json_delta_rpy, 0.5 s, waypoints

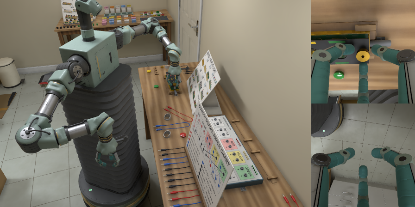R 302 -383 107, -2 -2 -100, 29 -96 1, 35, tips 0 -25 147, 22 13 147, -22 13 147. L 349 446 71, 0 0 -100, 85 -53 0, 36, tips 0 26 146, 23 -13 146, -23 -13 146. Base. Camera 838 -1031 1016, -33 74 -58, 93 37 -4

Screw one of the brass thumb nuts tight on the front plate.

{"right": {"position": {"x": 0.1, "y": 0.1, "z": 0.1}, "index": {"index_x": 0.2, "index_y": 0.0, "index_z": 0.2}, "middle": {"middle_x": -0.2, "middle_y": 0.3, "middle_z": -0.3}}, "left": {"position": {"x": -0.2, "y": 0.3, "z": 0.6}, "rotation": {"roll": 0.0, "pitch": 0.0, "yaw": -0.1}, "grip": 0.15, "thumb": {"thumb_x": 0.0, "thumb_y": -5.4, "thumb_z": 0.0}, "index": {"index_x": -5.8, "index_y": 3.1, "index_z": 0.0}, "middle": {"middle_x": 7.9, "middle_y": 3.6, "middle_z": 0.0}}}
